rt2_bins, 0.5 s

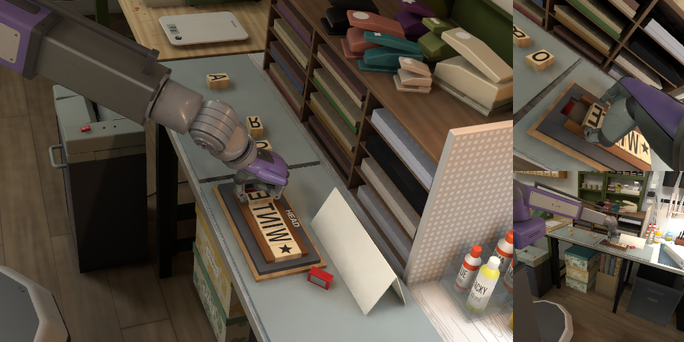R 618 -406 802, 2 11 -99, 98 -18 0, 25, tips 15 15 122, 15 76 123, 7 33 76, -8 29 69, -17 30 61. Base. Camera 75 -1214 1613, 43 66 -61, 87 -49 8

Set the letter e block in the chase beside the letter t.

0 128 128 130 128 128 128 176 128 123 128 128 133 128 128 128 128 128 128 128 129 128 128 128 128 128
